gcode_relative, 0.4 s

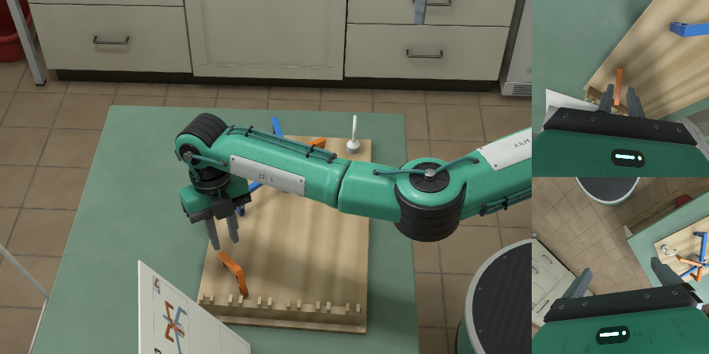R 497 20 1118, 0 0 -100, 0 100 0, 110. L 673 586 931, -17 12 -98, -64 -77 2, 25. Camera 193 1358 2032, 31 -62 -72, -90 -42 -3

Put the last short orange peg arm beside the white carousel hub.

T2 G91 G1 X-2.2 Y6.9 Z-12.6 A0.6 B-0.6 C2.7 S24.9
